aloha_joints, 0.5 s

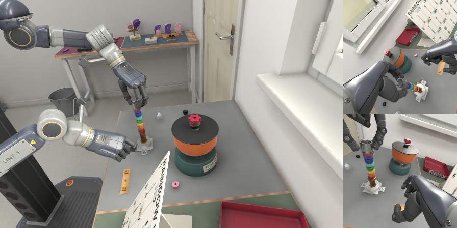R joints 50 34 -77 104 26 -67 45, 504 -78 94, 1 37 -93, 100 -1 1, 29, tips 16 17 107, 16 78 108, 6 44 74, -10 40 66, -22 39 60. L joints 30 74 -76 95 54 -74 35, 539 43 206, 0 0 -100, -89 45 0, 28, tips 16 -24 124, 24 -66 125, 6 -67 126, -10 -42 57, -22 -41 52. Torso joints 550. Base. Camera 769 -540 585, -15 80 -58, 99 12 -8
[0.518, 1.287, -1.323, 1.659, 0.934, -1.296, 0.606, 0.29, 0.016, -0.024, 0.124, 0.024, -0.066, 0.125, 0.006, -0.067, 0.126, -0.010, -0.042, 0.057, -0.022, -0.041, 0.052, 0.865, 0.588, -1.341, 1.814, 0.455, -1.168, 0.793, 0.30, 0.016, 0.017, 0.107, 0.016, 0.078, 0.108, 0.006, 0.044, 0.074, -0.010, 0.040, 0.066, -0.022, 0.039, 0.060, 0.550, 0.000, 0.000, 0.000]

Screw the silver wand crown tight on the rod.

[0.267, 1.328, -1.345, 1.592, 0.664, -1.754, 1.445, 0.32, 0.016, -0.025, 0.124, 0.024, -0.069, 0.125, 0.006, -0.069, 0.126, -0.010, -0.040, 0.062, -0.022, -0.040, 0.055, 0.863, 0.590, -1.339, 1.816, 0.456, -1.171, 0.795, 0.30, 0.015, 0.017, 0.107, 0.017, 0.078, 0.108, 0.006, 0.044, 0.074, -0.010, 0.040, 0.066, -0.021, 0.039, 0.060, 0.549, 0.000, 0.000, 0.000]
